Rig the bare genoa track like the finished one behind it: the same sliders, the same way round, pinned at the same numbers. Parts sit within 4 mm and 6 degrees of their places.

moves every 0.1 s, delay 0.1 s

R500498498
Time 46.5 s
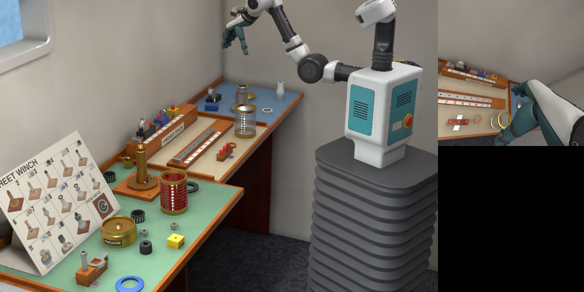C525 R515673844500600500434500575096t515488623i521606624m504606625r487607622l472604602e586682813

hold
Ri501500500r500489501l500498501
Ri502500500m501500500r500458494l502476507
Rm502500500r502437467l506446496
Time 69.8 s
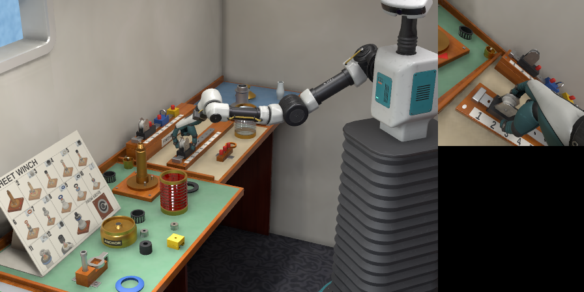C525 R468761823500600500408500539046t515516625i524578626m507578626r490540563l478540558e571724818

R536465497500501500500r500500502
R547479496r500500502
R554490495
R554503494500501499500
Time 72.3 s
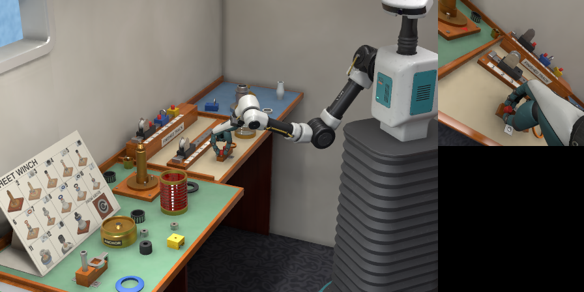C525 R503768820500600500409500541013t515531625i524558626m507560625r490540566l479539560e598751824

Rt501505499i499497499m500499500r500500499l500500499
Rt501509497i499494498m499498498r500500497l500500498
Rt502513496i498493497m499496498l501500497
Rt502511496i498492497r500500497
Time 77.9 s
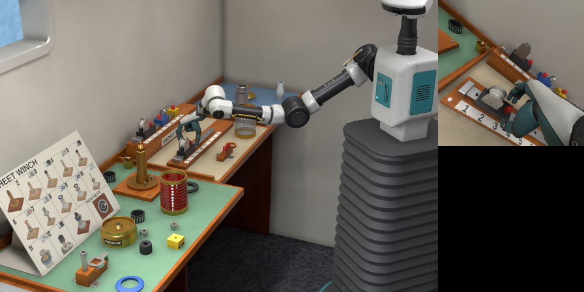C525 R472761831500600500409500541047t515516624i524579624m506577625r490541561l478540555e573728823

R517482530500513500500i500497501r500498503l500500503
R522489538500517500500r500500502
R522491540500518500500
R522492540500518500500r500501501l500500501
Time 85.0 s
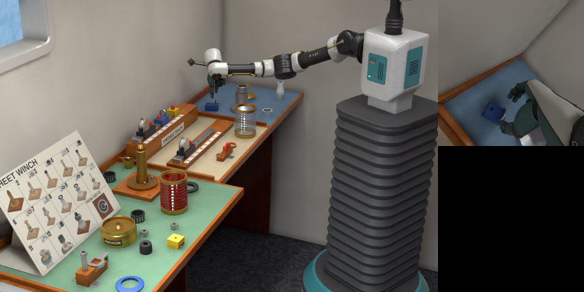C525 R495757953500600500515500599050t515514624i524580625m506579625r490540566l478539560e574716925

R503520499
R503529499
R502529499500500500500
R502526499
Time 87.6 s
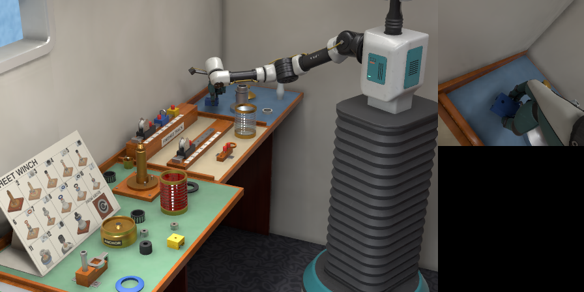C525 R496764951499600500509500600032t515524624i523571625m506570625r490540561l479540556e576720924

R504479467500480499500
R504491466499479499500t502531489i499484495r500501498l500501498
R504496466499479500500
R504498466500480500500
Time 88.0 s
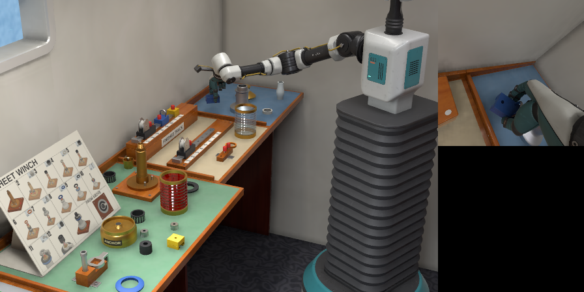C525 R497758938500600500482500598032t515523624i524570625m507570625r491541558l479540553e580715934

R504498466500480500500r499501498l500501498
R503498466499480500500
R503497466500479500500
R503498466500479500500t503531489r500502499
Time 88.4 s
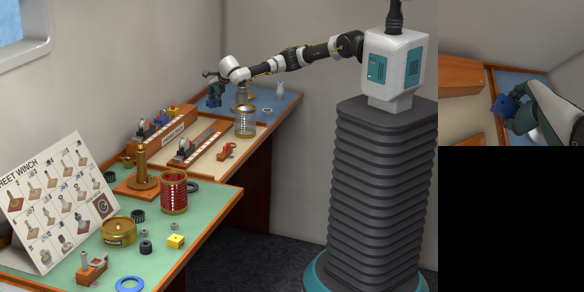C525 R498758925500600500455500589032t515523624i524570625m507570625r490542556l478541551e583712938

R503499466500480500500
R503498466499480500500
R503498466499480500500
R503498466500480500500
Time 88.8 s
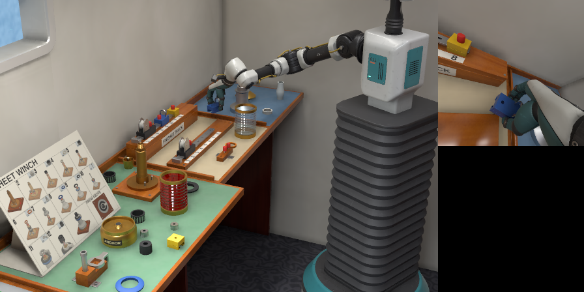C525 R499758911500600500432500573032t515523624i524570625m507570625r490543555l478542551e584715938

R503499466500480500500
R503502466500480500500
R503507467499480501500
R502514473499484501500
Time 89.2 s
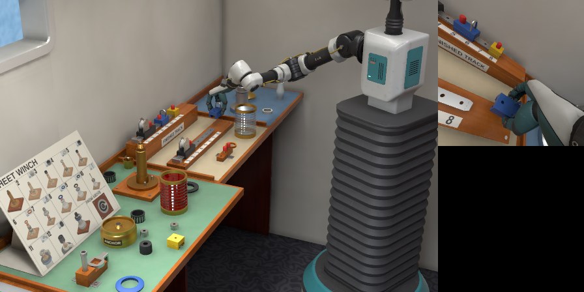C525 R500759898500600500414500552032t515523624i524570625m507570625r490543555l478542551e586722934

R502521485500491500500
R501520494
R501511498500499500500
Rt504531489
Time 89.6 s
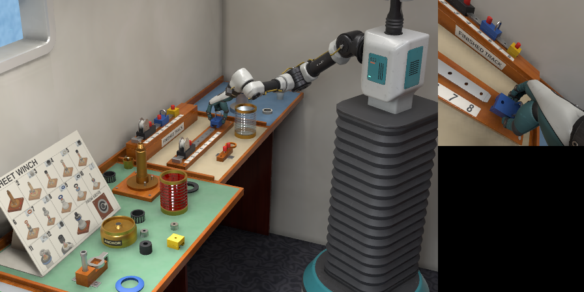C525 R500766893500600500409500542032t515523624i524570625m507570625r490543555l478542551e589731928

hold
hold
hold
hold
R499498499
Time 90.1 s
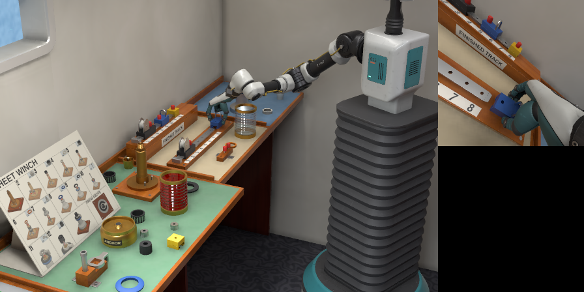C525 R500767893500600500409500541032t515523624i524570625m507570625r490543555l478542551e589732928

hold
hold
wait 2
R501500499
R501502498500501501500
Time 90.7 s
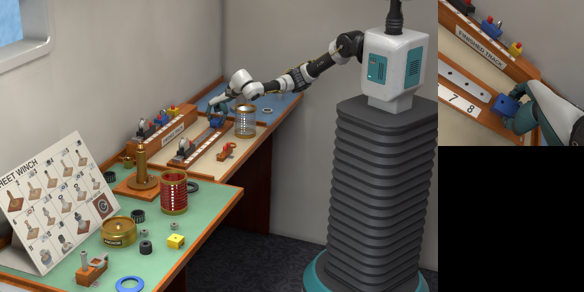C525 R500767893500600500409500541032t515523624i524570625m507570625r490543555l478542551e589732927

R501503497
R500502496
R499500495
R499499494
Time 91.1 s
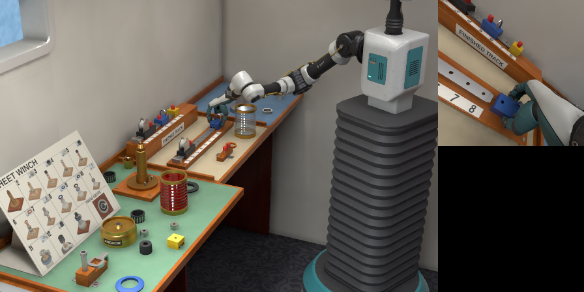C525 R499768892499600500409500542032t515523624i524570625m507570625r490543555l478542551e590734925

R498499494
R498499494
R498499494
R499499494
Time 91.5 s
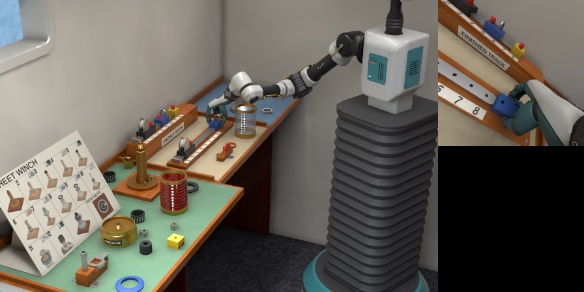C525 R499768890499600500409500542032t515523624i524570625m507570625r490543555l478542551e589737921

R499499494
R498499494
R498499494
R499499494
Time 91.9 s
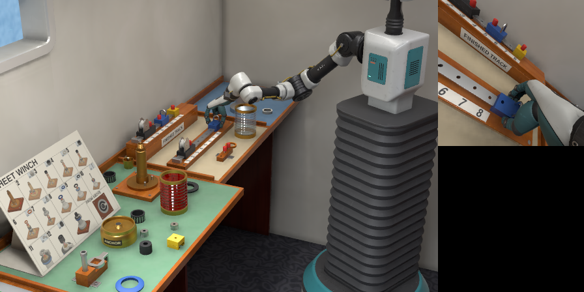C525 R498768888499600500409500542032t515523624i524570625m507570625r490543555l478542551e589738918

hold
R500499498
hold
hold
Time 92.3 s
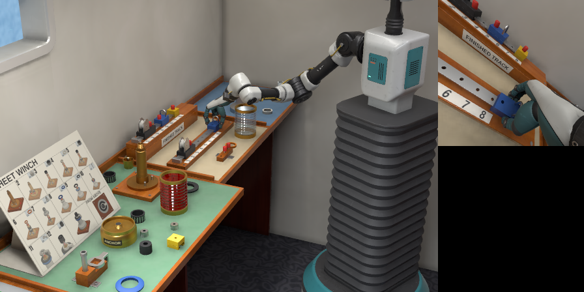C525 R497768886499600500409500542032t515523624i524570625m507570625r490543555l478542551e588740916

hold
R496499488
R490499476
R485499464
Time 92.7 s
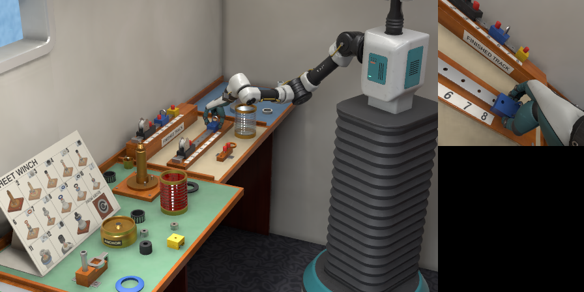C525 R496768884499600500409500542032t515523624i524570625m507570625r490543555l478542551e588740913

R483499459
R482499457
R483499458
R484498460
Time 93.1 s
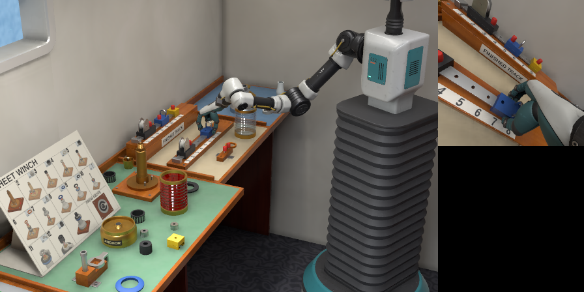C525 R489768869500600500409500542032t515523624i524570625m507570625r490543555l478542551e583744891

R486498465
R489498473
R493498482
R497498491
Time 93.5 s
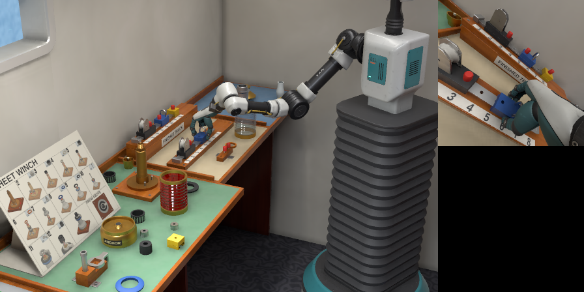C525 R483768856500600500409500542032t515523624i524570625m507570625r490543555l478542551e579741874

hold
hold
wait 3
R502498501
Rt505531489
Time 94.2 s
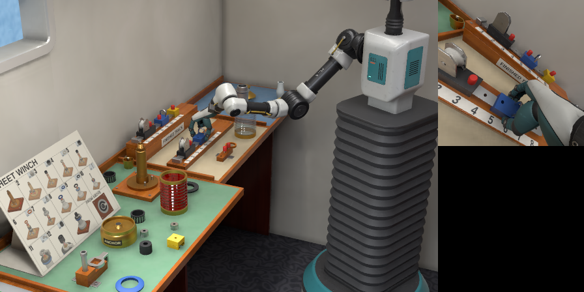C525 R482768854500600500409500542032t515523624i524570625m507570625r490543555l478542551e579740872

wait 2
Rt502524493i498488497m499489496
Rt501508498i499496499m500496499
Rt500499500i500501500m500501500
Rt500497500i500503500m500503500
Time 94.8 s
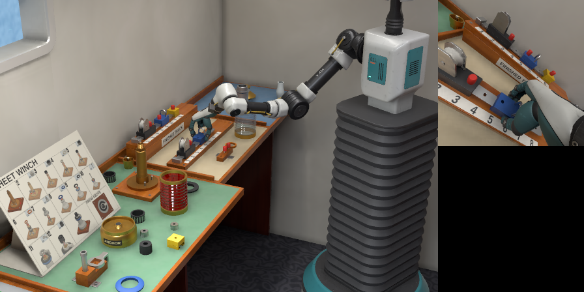C525 R483768855500600500409500542033t516523624i524571625m507571625r490543555l478542551e579740872

Rt500496500i500505500m500505500
Rt499493500i500507500m500507500r500498504l500500503
Rt499495500i500503500m500504500l500499503
Rt499498500r500498507l501498506
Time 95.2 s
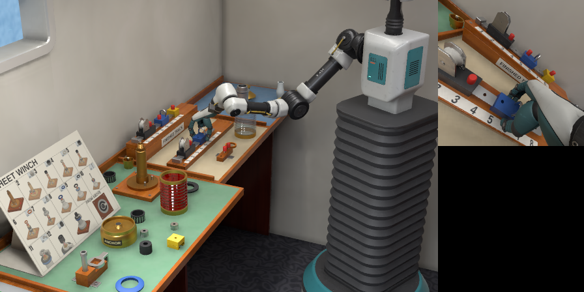C525 R483768855499600500409500542044t516518624i524577625m507576625r490543556l478541552e579740872

R502496500r500500504l500499503
R502485500t500501500r500500502l500500503
R502471500r500500502l500500502
R502460499
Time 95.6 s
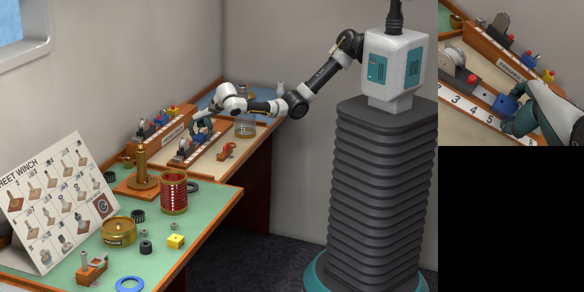C525 R483767855500600500409500542047t515516624i524577625m507578625r490541562l478540557e579740872

R506457497r500500502
R515461490r500500502l501500501
R527467483
R538480475r500499501
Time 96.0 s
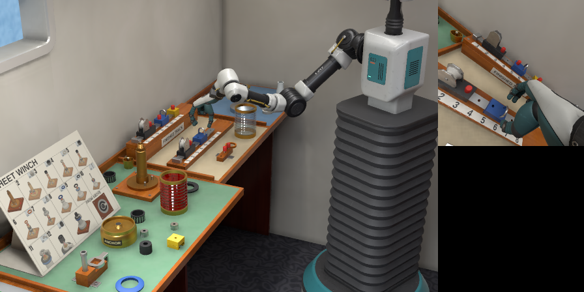C525 R485752853499600500409499542046t515516624i524577625m507578625r490541565l478540559e576737870

R544494472l500499501
R544513472500499499500
R540526474
R531536480
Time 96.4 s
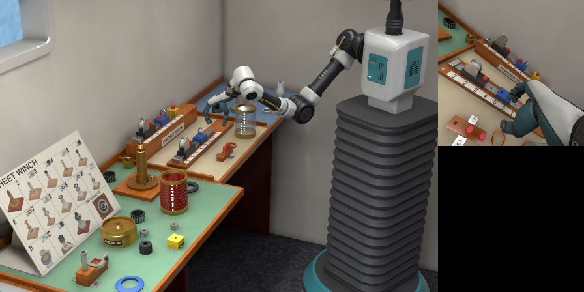C525 R500749843499600500409499542046t515516624i524577625m507578625r490540566l479539560e585743863

R522538486
R513534493
R506527497
R502515499
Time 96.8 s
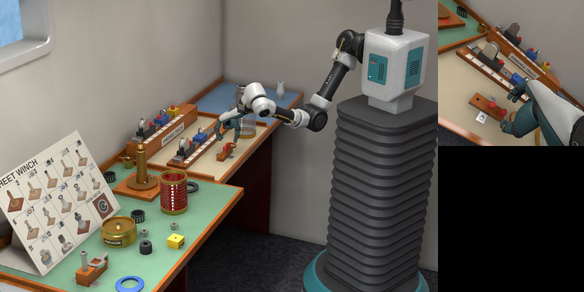C525 R510764837500600500409500541046t515516624i524577625m507578625r490540566l479539560e597750860

hold
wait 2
R501498500
Rt500505500i500495500m500495500
hold
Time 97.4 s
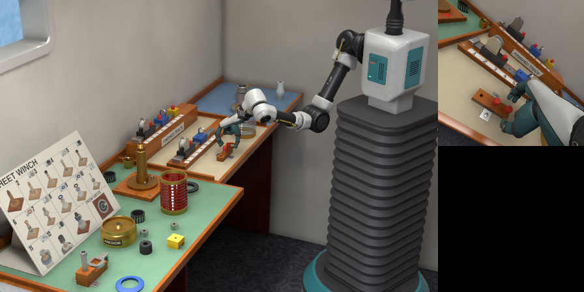C525 R510768837500600500409500541046t515516624i524577625m507578625r490540566l479539560e598751861

Ri500495500m500495500
Rt500504500i500496500m500495500
Ri500496500m500495500
Rt500504500i500496500m500495500
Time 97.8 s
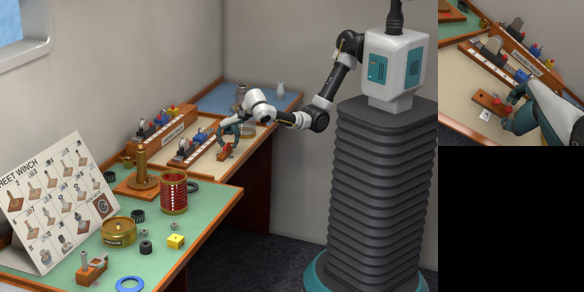C525 R510768837500600500409500541033t515522624i524570625m507570625r490540566l479539560e598751861

Rt500504500i500496500m500495500
Rt500504500i500496500m500495500
Rt500504500i500496500m500495500
Rt500504500i500495500m500495500
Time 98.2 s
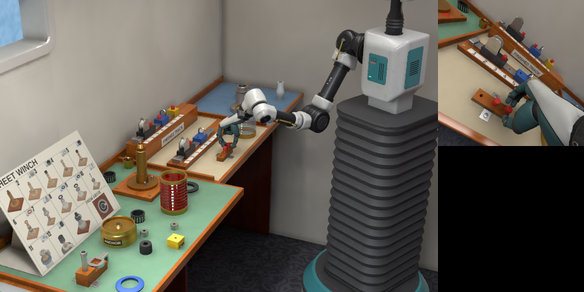C525 R510768837500600500409500541023t516527624i524565625m507564625r490540566l479539560e598751861

Rt499504500i500495500m500495500
Rt499504500i500495500m500495500
Rt500504500i500495500m500496500
Rt500505500
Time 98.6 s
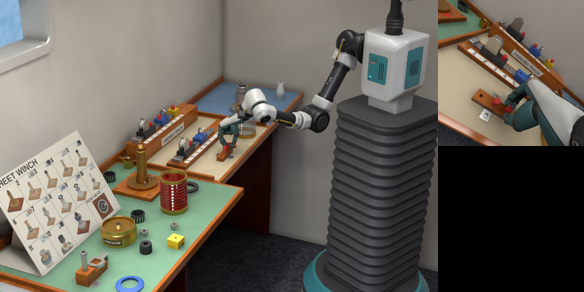C525 R510768837500600500409500541012t515531624i524559625m507558625r490540566l479539560e598751861

Rt500503499i499500499
Rt501507498i499498499m499497498r500501498l500501498
R501497500t501510496i499496498m499495497r500500497l501500497
R501488500t501509497r500500497l501501497
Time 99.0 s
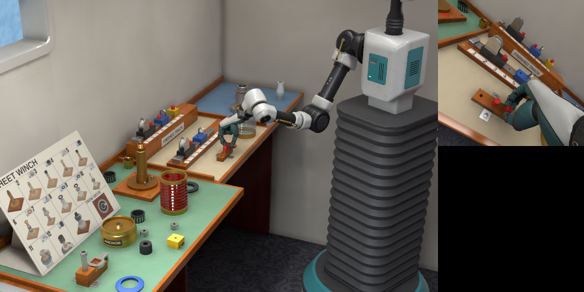C525 R510768837500600500409500541009t515533624i523558625m506557625r490540565l478539559e598751861

R500478500t500509497i499495498m500494498r500500497l501501497
R495473502i499495499r500500497
R486475506t500510498r500500497l500500498
R473479511r500500497l500500498
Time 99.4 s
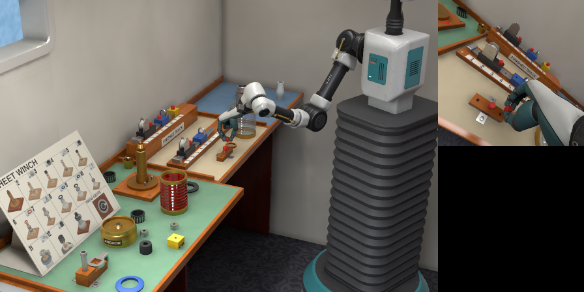C525 R508760837500600500409500541008t515534624i524557625m506556625r490540561l479540555e596749860

R462484515t500511497i499495498l500500498
R455485518r500501497l500501498
R455486518t500512496i499494498m500494497l500501498
R459486517t500513496m499493497
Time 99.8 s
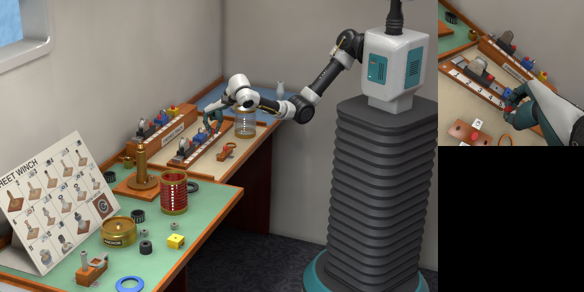C525 R493755843500600500409501541008t515534624i524557625m506556625r491541558l479541552e583742863

R467489514r499501499l500501499
R478497509
R489505504
R497506501t500512496r500502499
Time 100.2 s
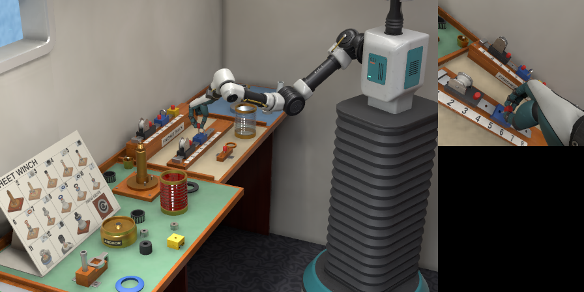C525 R480753848501600500409501541007t515534624i524557625m505556625r490542556l478542551e573733865

hold
hold
hold
R501499500
R501501501
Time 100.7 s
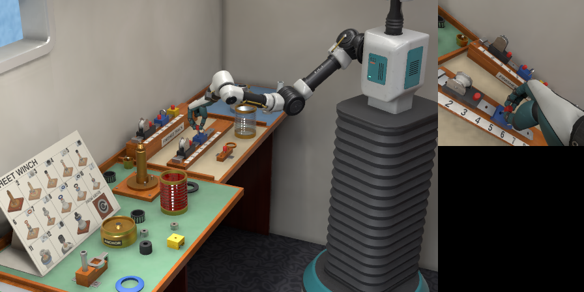C525 R479754849500600500409500541007t515534624i524557625m505556625r490543556l478542551e573733865

R501503501
R502504500
R502504500
R502505500
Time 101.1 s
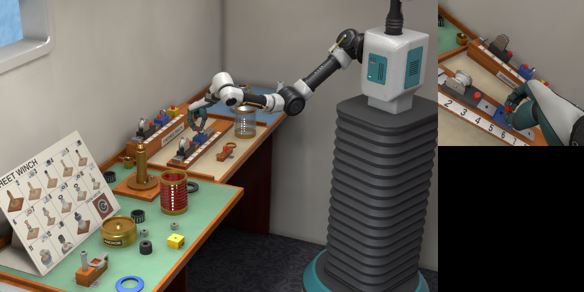C525 R479756849500600500409500541007t515534624i524557625m505556625r490543556l478542551e574733865

R501504500
R501504499
R501504499
R502504500
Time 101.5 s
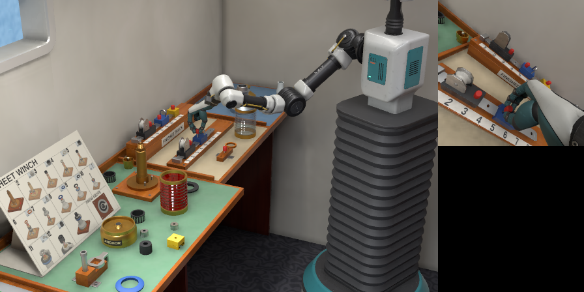C525 R479758849500600500409500541007t515534624i524557625m505556625r490543556l478542551e574734865

R502504500
R502504500
R501504500t499512496i499493498
R501504500
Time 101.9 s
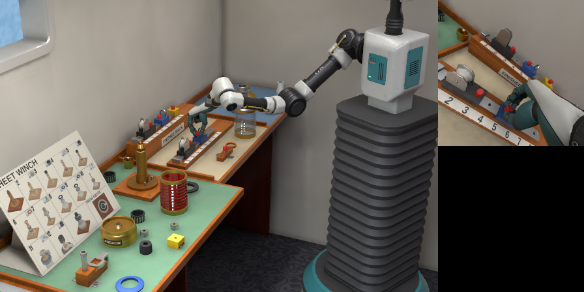C525 R480761849500600500409500541007t515534624i524557625m505556625r490543556l478542551e575735866

R501503500
hold
hold
hold
R502498500t500506498i499497499m500497498
